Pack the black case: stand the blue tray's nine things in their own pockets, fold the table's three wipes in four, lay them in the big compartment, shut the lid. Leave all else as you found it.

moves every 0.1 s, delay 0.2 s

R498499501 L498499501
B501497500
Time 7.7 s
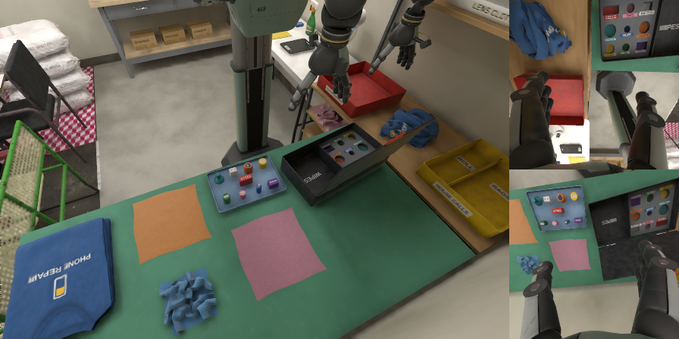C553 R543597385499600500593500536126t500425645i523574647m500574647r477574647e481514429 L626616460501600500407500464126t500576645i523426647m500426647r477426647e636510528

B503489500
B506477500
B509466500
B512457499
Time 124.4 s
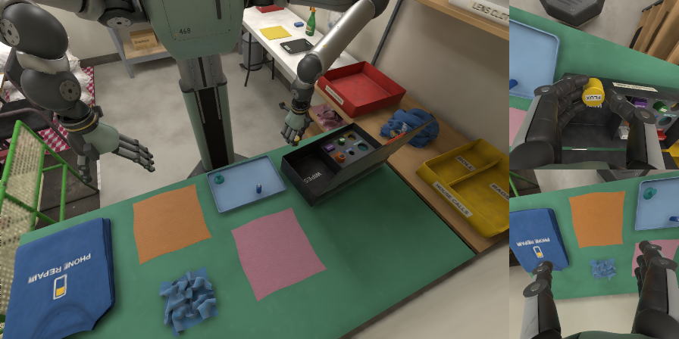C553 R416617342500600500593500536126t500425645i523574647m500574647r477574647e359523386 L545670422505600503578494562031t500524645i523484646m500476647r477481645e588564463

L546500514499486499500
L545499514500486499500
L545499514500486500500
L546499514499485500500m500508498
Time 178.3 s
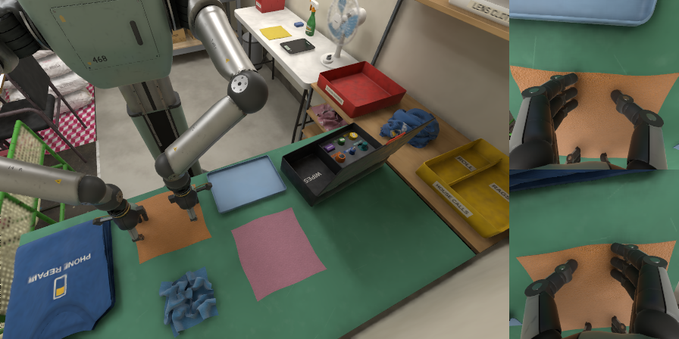C553 R396701337499600501464498593049t500466645i523532647m500532647r477532647e342581324 L442701354500600501536501407050t500535645i523468647m500467647r477468647e497585376

Rt500505500m500495500r500495500 Li500506500m500506500r500506500
Rt500505500i500495500r500495500 Li500506500m500506500r500506500
Rt500505500i500495500m500494500r500495500 L500502501t500499500i500506500m500506500r500506500
Rt500505500i500495500r500495500 Li500506499m500507499r500506499
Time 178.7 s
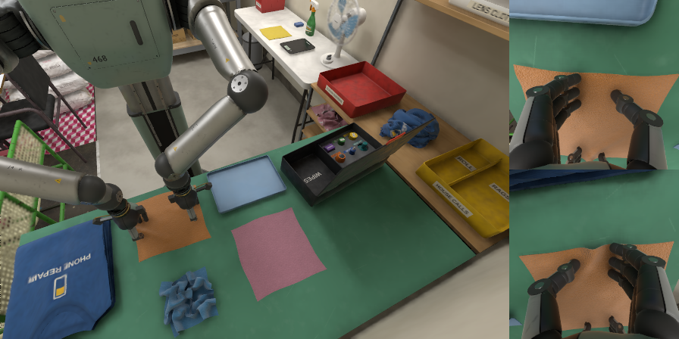C553 R396701337499600501464498593043t500470645i523531647m500530647r477528647e341581324 L442701354500600501536501407047t500535645i523473647m500471647r477473647e497585376

R501501499t500506500i500494500m500494500r500495500 Li500507499m500507499r500506499
Rt500506500m500499500r500495500 Li500507499m500507499r500506499
Rt500506500i500494500r500495500 Lm500506500r500505500
Rt500506500i500494500m500498499r500495500 Li500505500m500505500r500504500
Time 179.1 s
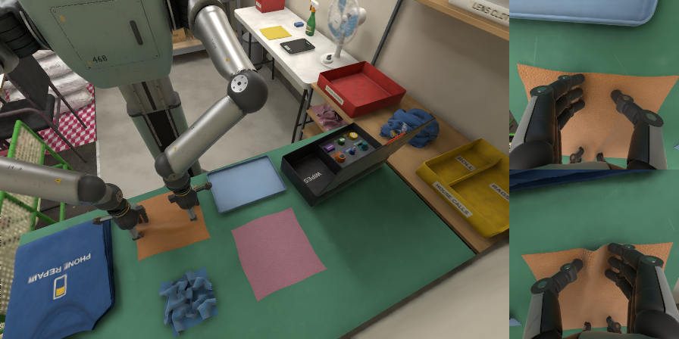C553 R396701337499600502464498593037t500474645i523528647m500529647r477523647e341581324 L442701354500600501536501407041t500535645i523478647m500476647r477480646e497585376

R500502500t500506500r500495500 L500502501i500505500m500505500r500504500
Rt500506500i500498499r500495500 Li500505500m500506500r500504500
R500501500t500506500r500494500 Li500505500r500504501
Rt500506500r500494500 Li500505500m500501499r500504500
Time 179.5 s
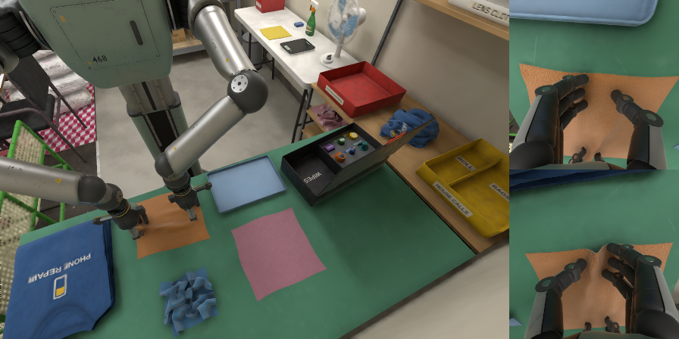C553 R396701337499600502464498593030t500480645i523527647m500528647r477518647e342581324 L442701354500600501536501407039t500535645i523484647m500479647r477485646e497585376

Rt500506500 Lt500499500i500505500m500501499r500505500
R500502499t500506499r500499499 Li500505500r500506500
Rt500506499r500499499 Li500505500
Rt500506499 Li500505500r500506500
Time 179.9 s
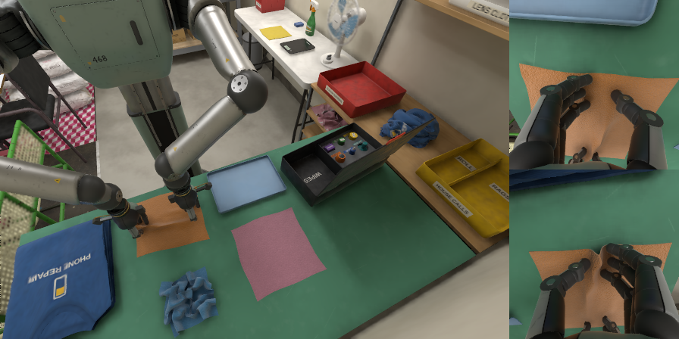C553 R396701337499600502464498593024t500486645i523526646m500528647r477516648e341581324 L442701354500600501536501407038t500535645i523489647m500480647r477489647e497585376

R500501500t500505500 L501502500i500505500r500501500
Rt500505500r500499500 Li500506500
R500502500t500504500 L501502499499499500500i500506500r500500499
Rt500505500 Lt500497499i500503499m500501500r500503499
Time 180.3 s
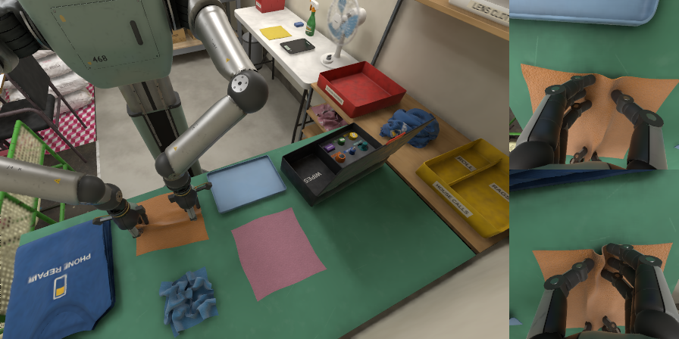C553 R396701337500600501464498593019t500492645i523526646m500528647r477517647e341581324 L442701355499600501536501407038t500536645i523493647m500480647r477491647e497585377

Rt500504500i500500501 L501502499t500487497i500507496m500506498r500508497
Rt500507496i500496499m500496499r500494498 L501502499t500478494i500512494m500511497r500512495
Rt500516491i500490498m500490498r500489497 Lt500475492i500514493m500513496r500513494
R500502501t500522486i500485496m500486497r500484495 Lt500480494i500511496m500511497r500511496
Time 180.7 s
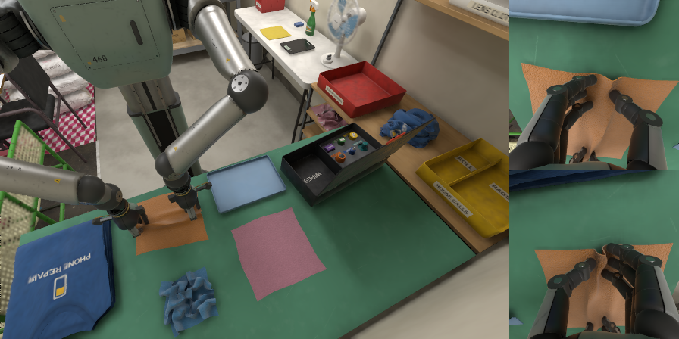C553 R396701337500600501464499593014t500496645i523527647m500527646r477518647e341581324 L442701354500600501537501407024t500527643i523499645m500485645r477497645e497585377

Lt500487496i500508498m500509498r500509498
Rt500513491i500489497 Lt500492498m500507499r500508499
Ri500494499m500489498r500492497 Lt500493498m500508499
Rt500512492 Lt500492497m500509498
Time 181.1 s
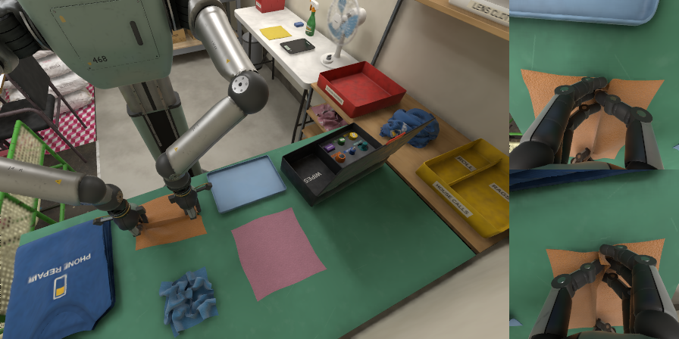C553 R396702337499600501464499593000t500506639i523516644m500522645r477508645e341582324 L442701354499600500536501407000t500511639i523510641m500493643r477506642e497585377

R500500501m500489497
Ri500497499 Lt500491496
Rt500513492 Lm500509496
hold
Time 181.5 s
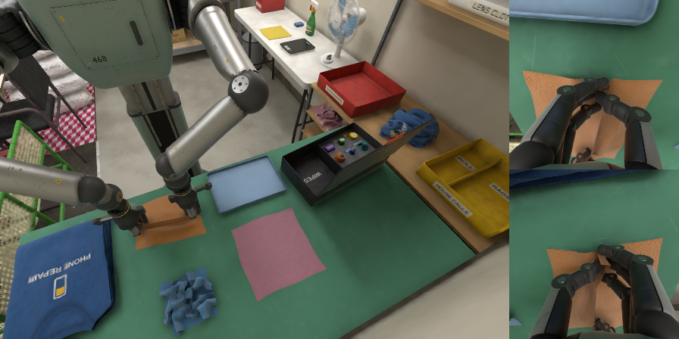C553 R396701337499600501464499593000t500506639i523513644m500522646r477507644e341582324 L442701354499600500536501407000t500510640i523511641m500494645r477507643e497585377

Lt500491496
Ri500497499m500488497r500492497
Lm500510496
R500497501 L500497501
R500492501 L500492502
R499487501 L500486503
R499482501 L500482504
R500479501m500487497 L500480504500500499500
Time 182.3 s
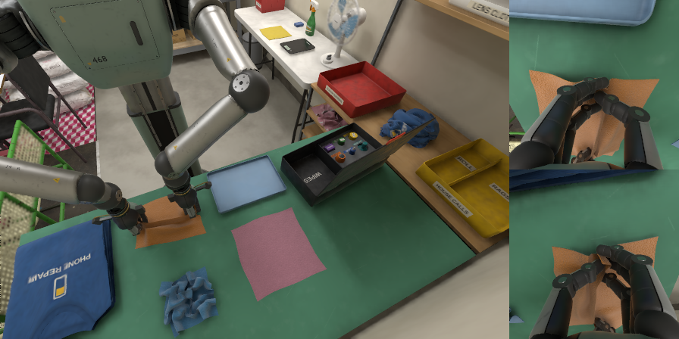C553 R397699337499600501464499593000t500507640i523512643m500523646r477506644e341581324 L442699355499600500536501407000t500509639i523512641m500494645r477507643e497584377

R500479500499500500500 L499480504
R499480501 L499480503
R500480501 L500480504
R500480500t500513492 L500480503
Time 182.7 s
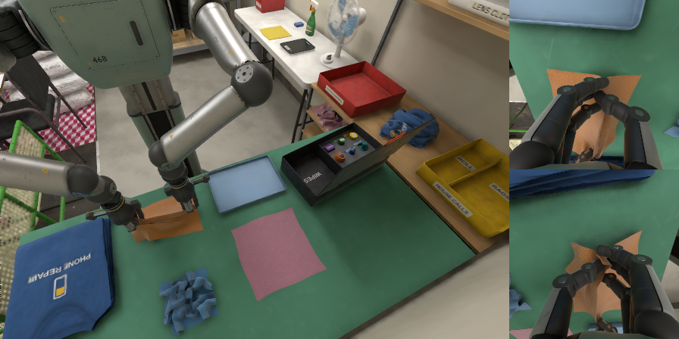C553 R396691337500600500464500593000t500507640i523512643m500523646r477506644e339576323 L441690356500600500536500407000t500509639i523512641m500494645r477507643e499580376

R500479500 L500480503
R500479501500500500500 L500480503
R500479501i500498500m500486496r500493497e497484499 L500480503
R500479501 L500479503
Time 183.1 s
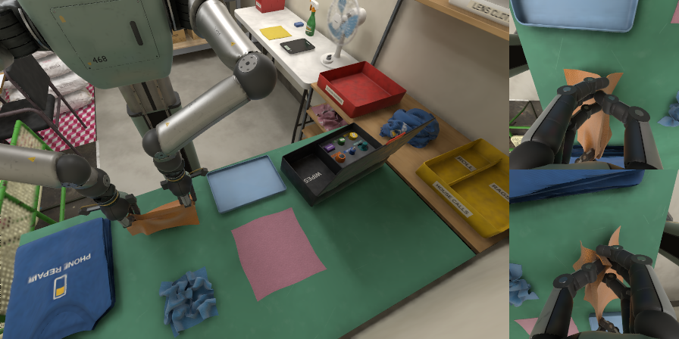C553 R397681337500600500464500593000t500507640i523512643m500524646r477506644e336569323 L441680357500600500536500407000t500509639i523512641m500494645r477508643e501573377

R500480500r500492497 L500480503
R500481500i500497499 L500481503
R500483500 L500483502e500486499
R500486500m500485496 L500486502e499488499
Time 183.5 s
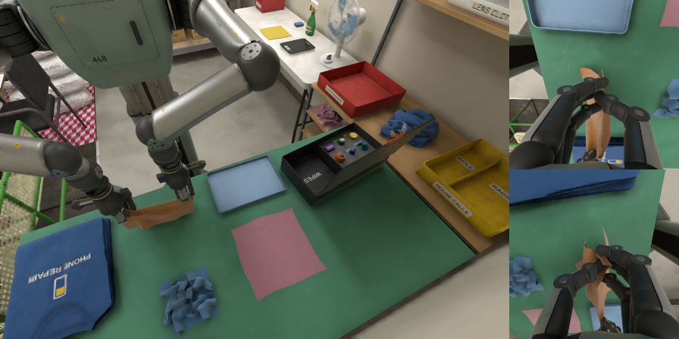C553 R397673336500600500464500593000t500507640i523511644m500524646r477506645e335564323 L441673357500600500536500407000t500509639i523512641m500494645r477508643e502569377

R500490501 L500490502
R500494501 L501494502
hold
hold
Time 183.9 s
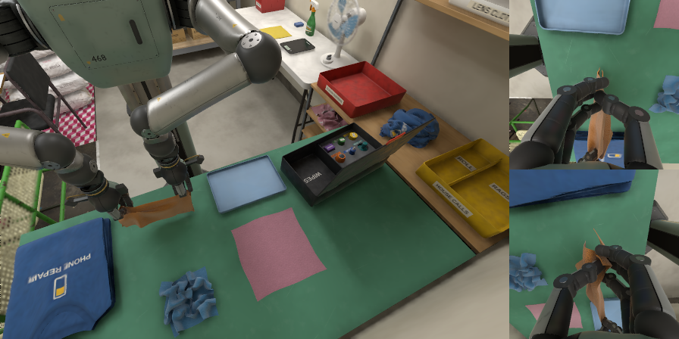C553 R397668336500600500464500593000t500507640i523510643m500524646r477506645e335560323 L440667358500600500536500407000t500509639i523512641m500494645r477508643e503564377

L500500501
hold
hold
hold
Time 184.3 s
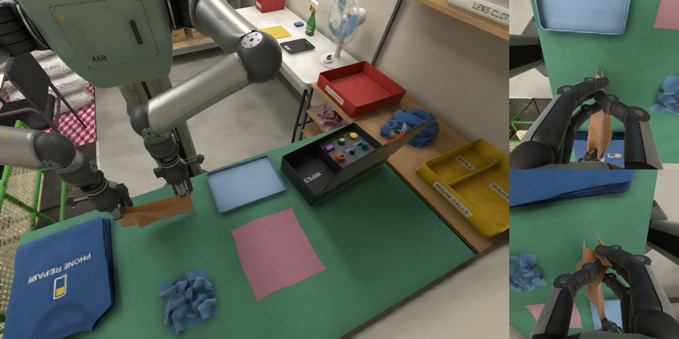C553 R397668336500600500464500593000t500507640i523510643m500524646r477506645e334560323 L441667358500600500536500407000t500509639i523512641m500494645r477508643e503564377

R500499501
hold
hold
hold
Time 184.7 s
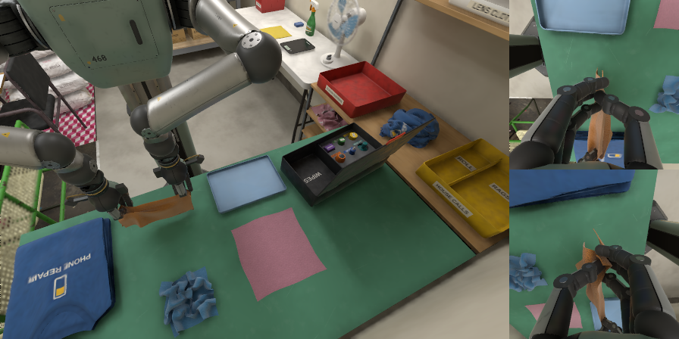C553 R397668336500600500464500593000t500507640i523510643m500524646r477506645e334560323 L441667358500600500536500407000t500509639i523512641m500494645r477508643e503564377

R499501504 L499502504
R497503508 L498504508
R496506511 L497507511
R496508512 L496509512
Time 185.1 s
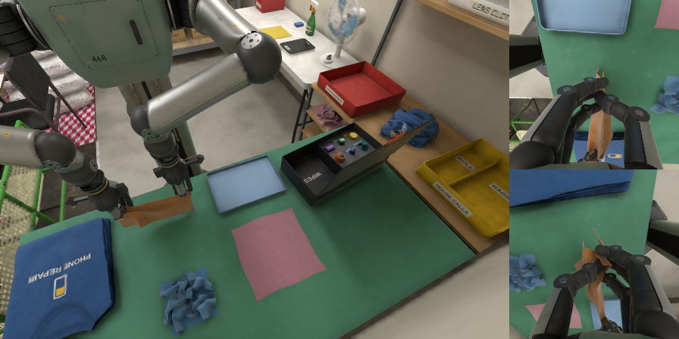C553 R396668338500600500464500593000t500507640i523510643m500524646r477506645e334561323 L440668359500600500536500407000t500509639i523512641m500494645r477508643e502565377

R498509509501500500500 L497510509
R500509504502500500500 L499509504501500501500
R502509497503500501500 L501510498503500501500
R503510492504500501500 L503510493504500501500
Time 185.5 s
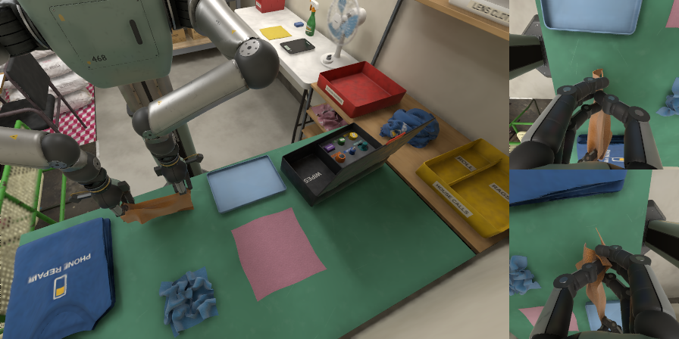C553 R395672341500600501464499593000t500507640i523510643m500524646r477506645e334563323 L439672362500600501536500407000t500509639i523512641m500494645r477508643e502567376

R504510489504500501500 L505510489504500502500
R504509488504500501500 L505509488504500502500
R504509488504500501500 L505509488504500502500
R504510489504500502500 L505510489504500502500
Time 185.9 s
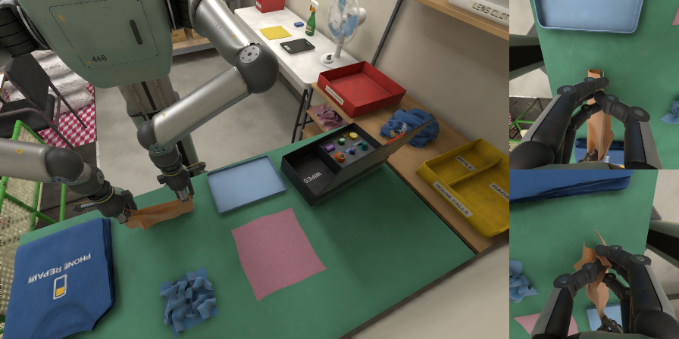C553 R397676337498600507464493593000t500507640i523510643m500524647r477506645e336566323 L440676358498600507536507407000t500509639i523512641m500494645r477508643e502570377

R504510489505500502500 L505510489505499502500
R504510488505500502500 L505509488506499502500
R504511488505501502500 L504509488506500502500
R504511489506500502500 L504510489505500502500
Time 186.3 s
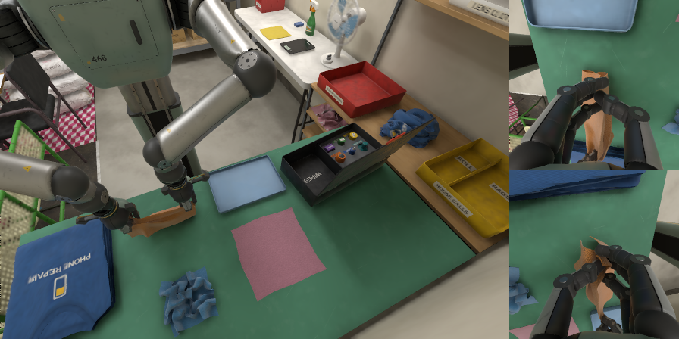C553 R399681332495599514464485592000t500507640i523510643m500524647r477506645e341569322 L442681353494599514536515408000t500509639i523512641m500494646r477508643e501573376

R504510489506500502500 L504510489505500502500
R504510489505500502500 L505510489506500502500
R504510489505500502500 L505509490506500502500
R504510489506500502500 L505509489505500502500
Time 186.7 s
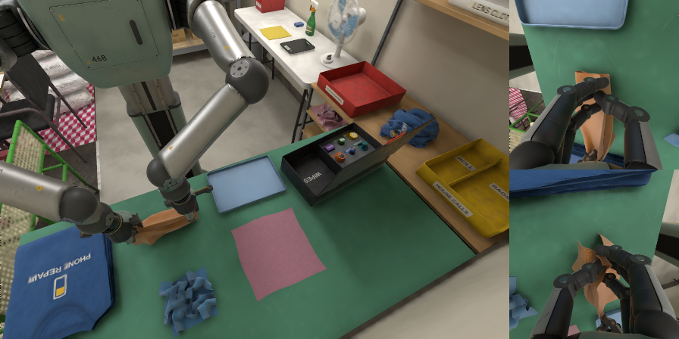C553 R401686326491597523465475590000t500507640i523510643m500524647r477505645e347572322 L444685347491597523535525410000t500509639i523512641m500494646r477508643e496576374

R504510489506500502500 L504509489505500502500
R503509489505500502500 L505509490506500501500
R503508490505500502500 L505508490506500501500
R503508490506500502500 L504506490505500502500
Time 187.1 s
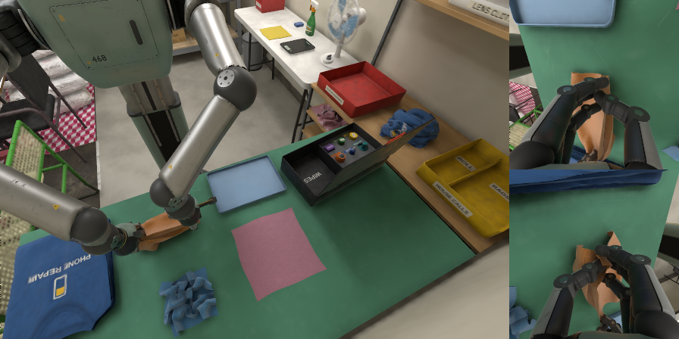C553 R403691321487594533466465587000t500508640i523510643m500524647r477505645e359578324 L446690342488594533534535413000t500509639i523512641m500494646r477508643e487581371

R503507490506500502500 L505506490506500502500
R503507491505500502500 L506507491506499501500
R500508491506500503500e544521519 L506509493506499501500e453519498
R502505491505500502500e547525524 L504505491505500502500e450521502
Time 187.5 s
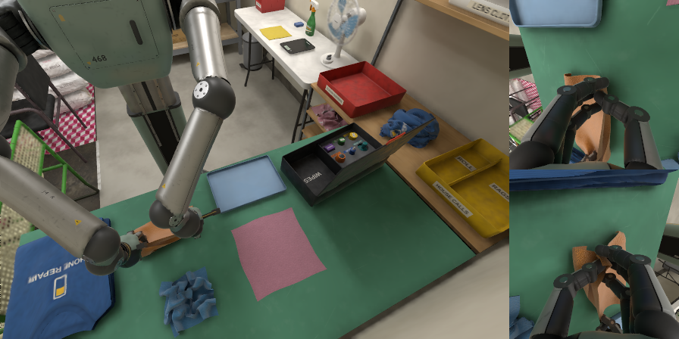C553 R404695317485590540467457584000t500508640i523510643m500524647r477506645e369582327 L448693338485590541533543416000t500509639i523512641m500494646r477508643e477584369

R505500493502500501500e534520521 L501498491e466515503
R505499498501500500500 L497496497m500509496
L499499503500500500500
hold
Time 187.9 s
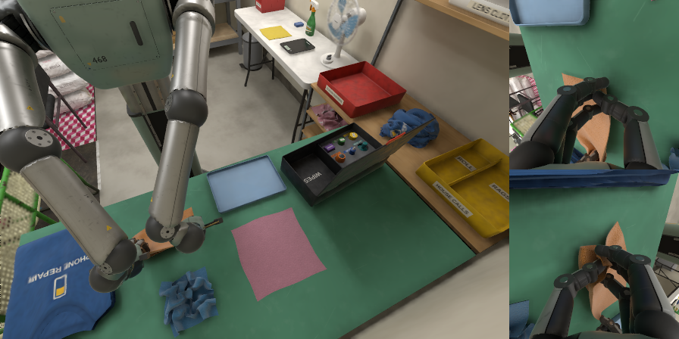C553 R406697312483587546469450581000t500508640i523510643m500524647r477501643e386591336 L449695334482587546532549419000t500507638i523512641m500495645r477512641e459591369

hold
hold
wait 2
R498498504 L501497504
L501497505
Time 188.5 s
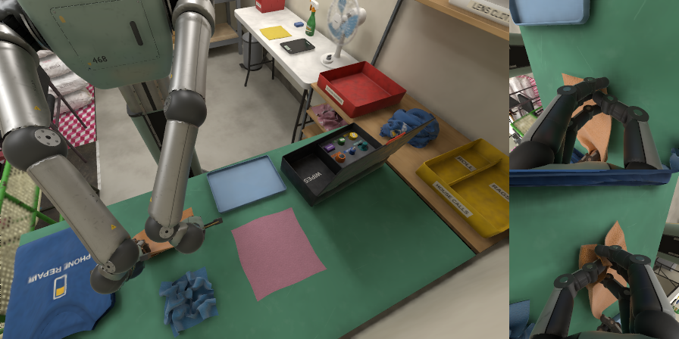C553 R406697312483587546469450581000t500508640i523510643m500524647r477501643e387591337 L449695334482587546532549419000t500506638i523512641m500495645r477512641e459592369

L500498504
R499498503
hold
R499498503 Lt500494498
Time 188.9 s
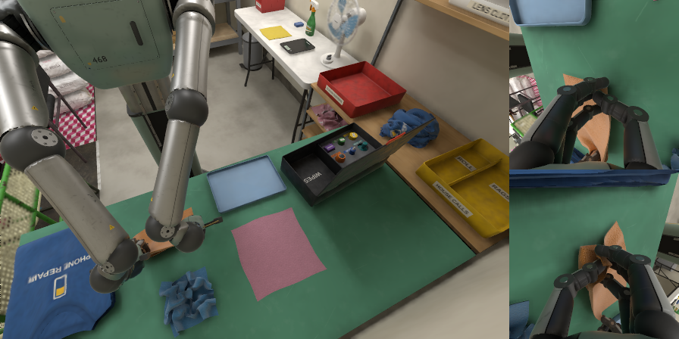C553 R406697313483587546469451581000t500508640i523510643m500524647r477501643e386591336 L449695334482587546532549419000t500506638i523512641m500495645r477512641e460591368

L501498504499500500500t500501501i500491503m500502498r500491503
R499498501499500500500 L501496505498500499500t500516505i500474506m500486501r500478505e515491498
R499499500498500500500 L502494506496500498500t500527506i500463506m500480501r500458506e526487497
R499499500498500499500 L501492506495500498500t500527505i500462503m500474501
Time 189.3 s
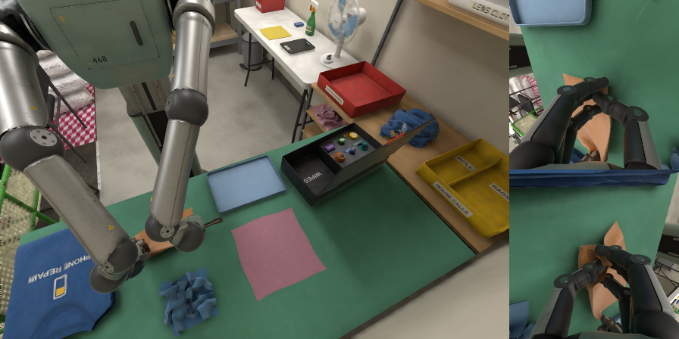C553 R406697313483587546469450581000t500508640i523510643m500524647r477501643e386591336 L449695334482587545532549419000t500507639i523510641m500495645r477511641e461591368

R499499500498500499500 L501490505495500499500
R499498499497500499500 L500490505495500499500m500488501r500487500
R499498499497500499500 L500491504494500498500m500494500
R498498499498500499500 L500491504494500498500
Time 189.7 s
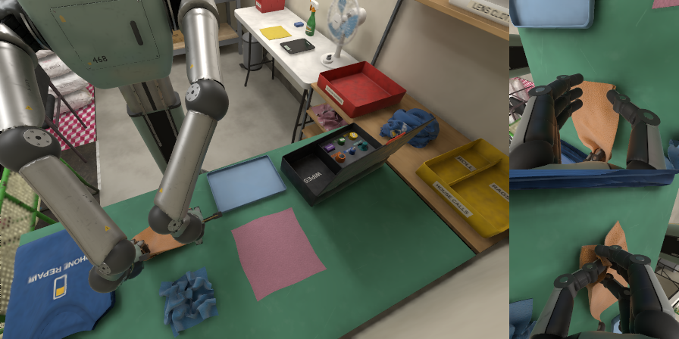C553 R406697312483588544468453582000t500508640i523510643m500524647r477501643e384590335 L450692336485591539533542416042t500531645i523472647m500472646r477472647e475584368

R498499499498500499500 L500491504495500498500
R499499499497500499500 L500490504495500498500
R499499499 L500490505495500499500
R499498499498500500500 L500489505494500499500
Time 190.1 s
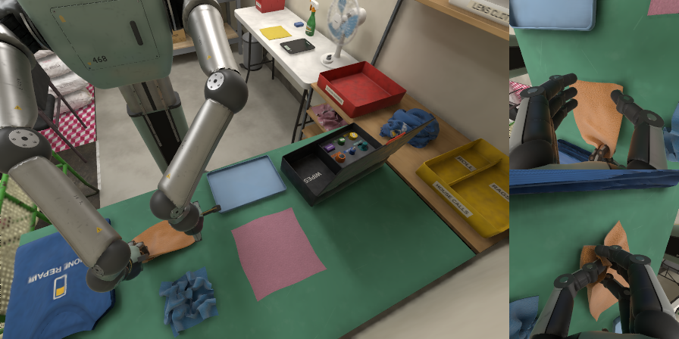C553 R406697310485590541467456584000t500508640i523510643m500524647r477501643e381588333 L450688336488594531534534412052t500535645i523466646m500466647r477467647e485580370

R499499499498500499500 L500488505494500498500
R499499499497500499500 L499487505495500498500
R498499499 L498486505495500498500
R498499499498500499500 L498486505495500498500
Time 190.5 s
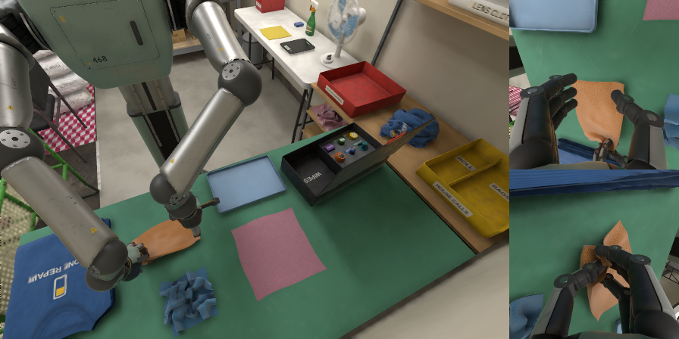C553 R406697308486591538467459585000t500508640i523510643m500524647r477501643e379587332 L450684338491597523535525410052t500535645i523466646m500466647r477466647e493576373

R499499499497500499500 L499485506495500498500
R499499499 L498484506495500499500
R499499498498501499500 L498485506495500499500
R500499499498500499500 L498485506495500498500
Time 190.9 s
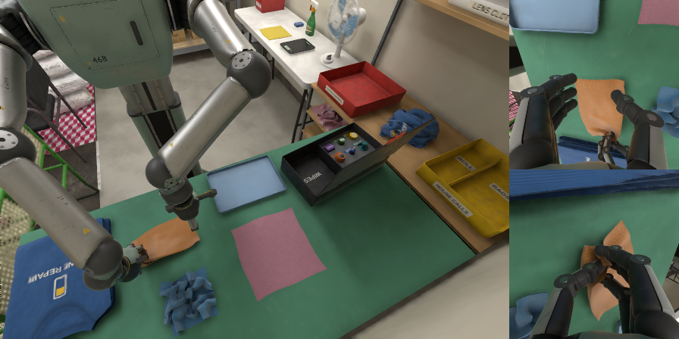C553 R406697307487593534466463587000t500508640i523510643m500524647r477501643e376586330 L449678339494599516535517408052t500535645i523466646m500466646r477466647e498571375

R499498498498500499500 L498484506495500498500
R499499498497500499500 L498484507495500498500
R498499499 L499486506495500498500
R499499499498500500500 L499487505495500498500
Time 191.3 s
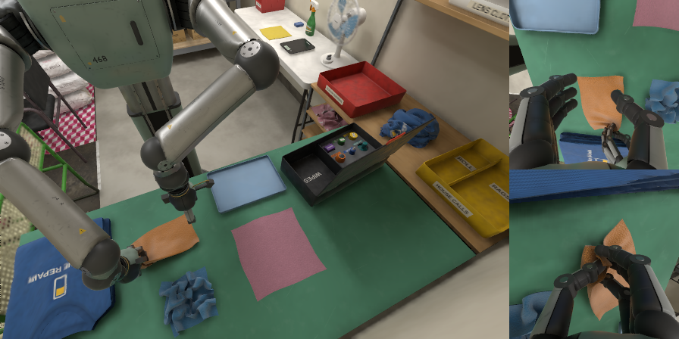C553 R406698305488594532466466588000t500508640i523510643m500524647r477501643e374585329 L448671341497600507536508407052t500535645i523466646m500466646r477466647e502567376

L499490504497500499500
R500499500499500499500 L499493503498500499500
L499496502
hold
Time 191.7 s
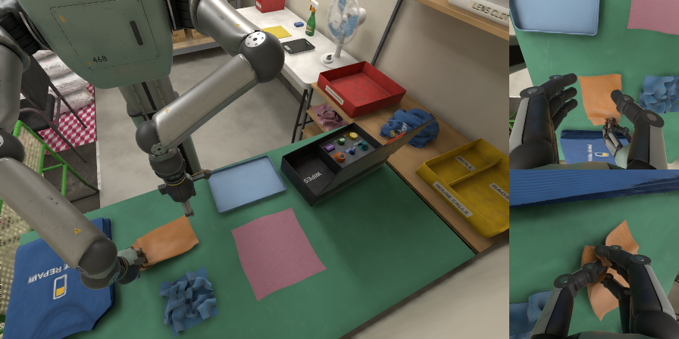C553 R406698304488595529466469589000t500508640i523510643m500524647r477501643e373585329 L448666343499600501536501407052t500535645i523466646m500466646r477466647e504564378

hold
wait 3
L500499500
R499499501 L499500499
hold
